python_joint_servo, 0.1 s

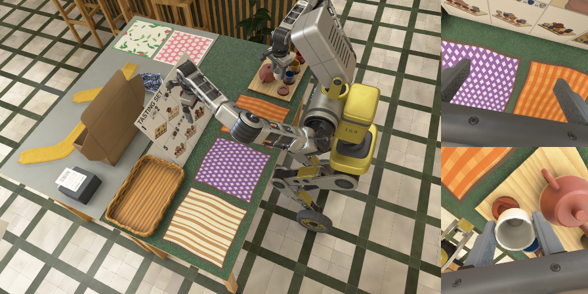R joints 128 44 -101 127 121 -87 21, 300 -133 134, 0 0 -100, 85 -52 0, 46. L joints 131 29 -122 64 125 -98 27, 520 238 220, 0 0 -100, 0 -100 0, 110. Torso joints 237. Base. Camera 34 868 1186, 29 -44 -85, -91 -40 -10
right.servo_j([2.231, 0.764, -1.757, 2.220, 2.114, -1.521, 0.375])
right.gripper.move(0.046)
left.servo_j([2.282, 0.508, -2.123, 1.112, 2.182, -1.710, 0.473])
left.gripper.move(0.110)
torso.move(0.237)
base.move(0.000, 0.000, 0.000)

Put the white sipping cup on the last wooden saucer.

right.servo_j([2.216, 0.787, -1.765, 2.313, 2.088, -1.477, 0.431])
right.gripper.move(0.043)
left.servo_j([2.282, 0.509, -2.123, 1.113, 2.181, -1.709, 0.474])
